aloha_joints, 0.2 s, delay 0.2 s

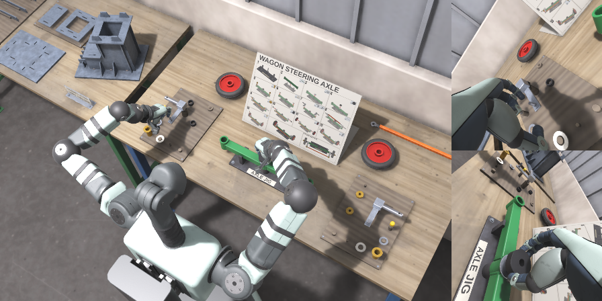R joints 129 14 40 98 10 -15 -59, 524 -1 108, 3 -1 -100, 46 89 0, 36, tips 12 14 104, 20 62 105, 5 63 105, -9 36 47. L joints 152 84 43 116 69 7 -60, 453 401 123, -1 0 -100, -100 -1 1, 33, tips 13 -8 92, 13 -70 93, 5 -37 62, -8 -34 55. Torso joints 706. Base. Camera -228 -553 1743, 37 36 -86, 55 -83 -11
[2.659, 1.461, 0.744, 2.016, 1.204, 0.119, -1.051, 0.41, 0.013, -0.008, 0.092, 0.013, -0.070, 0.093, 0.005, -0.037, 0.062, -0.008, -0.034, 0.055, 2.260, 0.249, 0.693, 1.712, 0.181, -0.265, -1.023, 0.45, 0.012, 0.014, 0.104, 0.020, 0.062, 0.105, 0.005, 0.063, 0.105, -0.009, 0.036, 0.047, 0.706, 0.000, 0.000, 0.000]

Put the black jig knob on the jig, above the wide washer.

[2.658, 1.459, 0.744, 2.015, 1.204, 0.118, -1.052, 0.42, 0.013, -0.008, 0.092, 0.013, -0.070, 0.093, 0.005, -0.037, 0.062, -0.008, -0.034, 0.055, 2.333, 0.040, 0.814, 1.834, 0.695, 0.098, -0.038, 0.26, 0.013, 0.032, 0.101, 0.019, 0.053, 0.104, 0.005, 0.055, 0.103, -0.009, 0.036, 0.048, 0.706, 0.000, 0.000, 0.000]
